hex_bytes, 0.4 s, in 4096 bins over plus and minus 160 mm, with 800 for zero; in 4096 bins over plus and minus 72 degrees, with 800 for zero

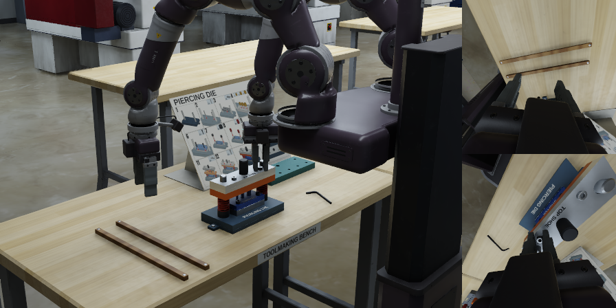R 79 597 1610, 1 100 0, -100 1 -8, 17. L -202 551 1361, -1 100 1, -41 -1 91, 70. Base. Camera 736, 0 33 94, 100 0 0

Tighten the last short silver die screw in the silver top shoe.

7E27CF8057F88022F4D26800800800800800800417800800800
